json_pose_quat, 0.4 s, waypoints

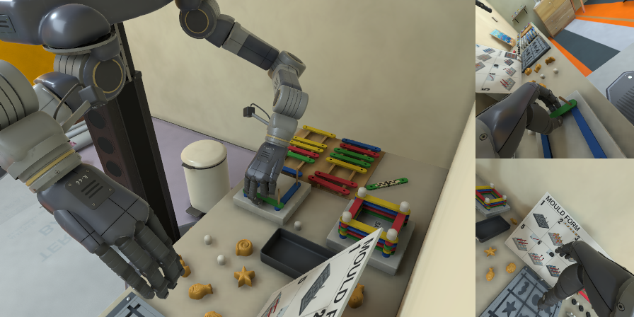R 371 -473 1053, 0 0 -100, 100 0 0, 96, tips 15 -12 123, 21 106 124, 4 106 125, -13 107 122, -28 104 102. L 370 -76 824, 0 0 -100, 21 98 0, 14, tips 15 -33 125, 24 -62 125, 6 -61 125, -10 -40 65, -21 -39 58. Base. Camera 629 -660 1397, -38 72 -58, 90 43 -7
{"right": {"position": [0.371, -0.473, 1.053], "rotation": [0.001, -0.707, -0.707, 0.001], "gripper": 0.096, "thumb": [0.015, -0.012, 0.123], "index": [0.021, 0.106, 0.124], "middle": [0.004, 0.106, 0.125], "ring": [-0.013, 0.107, 0.122], "little": [-0.028, 0.104, 0.102]}, "left": {"position": [0.370, -0.076, 0.824], "rotation": [0.000, 0.103, 0.995, 0.001], "gripper": 0.014, "thumb": [0.015, -0.033, 0.125], "index": [0.024, -0.062, 0.125], "middle": [0.006, -0.061, 0.125], "ring": [-0.010, -0.040, 0.065], "little": [-0.021, -0.039, 0.058]}, "base": [0.000, 0.000, 0.000]}

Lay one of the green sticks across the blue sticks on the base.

{"right": {"rotation": [0.000, -0.707, -0.707, 0.001]}, "left": {"gripper": 0.020, "thumb": [0.015, -0.029, 0.125], "index": [0.024, -0.066, 0.125], "middle": [0.006, -0.065, 0.125]}}
